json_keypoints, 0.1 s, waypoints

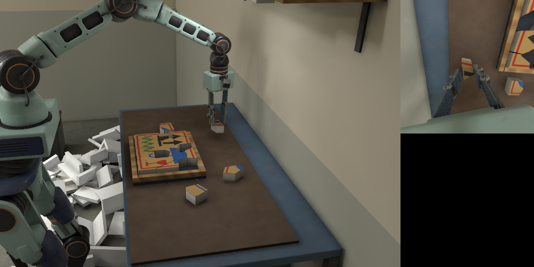R 659 150 88, 1 1 -100, -94 -34 -1, 35. Base. Camera 320 -1149 683, 18 88 -44, 98 -20 1
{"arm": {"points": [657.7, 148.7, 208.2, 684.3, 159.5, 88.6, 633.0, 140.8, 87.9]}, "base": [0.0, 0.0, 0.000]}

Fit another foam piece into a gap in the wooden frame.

{"arm": {"points": [630.0, 142.6, 239.7, 646.9, 162.8, 119.8, 611.1, 125.8, 119.6]}, "base": [-0.1, -0.3, 0.000]}
